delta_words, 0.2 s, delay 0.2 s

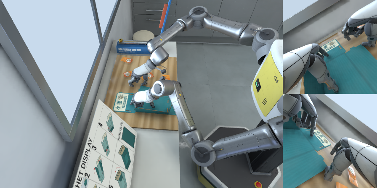R -50 909 837, -20 98 -8, -93 -22 -31, 29, tips 15 19 123, 17 81 123, 7 47 80, -11 43 72. L -21 906 695, 2 99 16, 99 0 -12, 75, tips 9 11 133, 16 -112 134, 7 -47 81, -11 -43 72. Base. Camera 932, -2 76 65, 100 3 0

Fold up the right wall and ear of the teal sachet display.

R up 22 near 5 tipnear 9 tipleft 1 close 1t500502499i500500500m500500500r500500500 L right 1 down 5 tipleft 1 close 15t501497501i500504501m500500500r500500500 B500500500
